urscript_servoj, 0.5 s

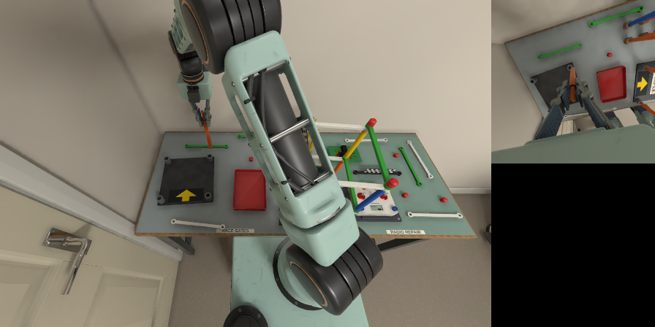R joints -36 42 -9 81 7 57 27, 529 290 265, 0 -1 -100, -2 -100 1, 14. Torso joints 447. Base. Head 0 57. Camera -11 135 809, 54 0 -84, 0 -100 0
servoj([-0.6267, 0.7354, -0.1529, 1.4161, 0.1173, 1.0032, 0.4645])
rq_move(228)
set_torso([0.447])
set_base([0.000, 0.000, 0.0000])
set_head([-0.0017, 1.0015])

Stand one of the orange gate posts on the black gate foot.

servoj([-0.6470, 0.8060, -0.1386, 1.4356, 0.1269, 0.9087, 0.4877])
rq_move(241)
set_head([-0.0027, 0.9998])
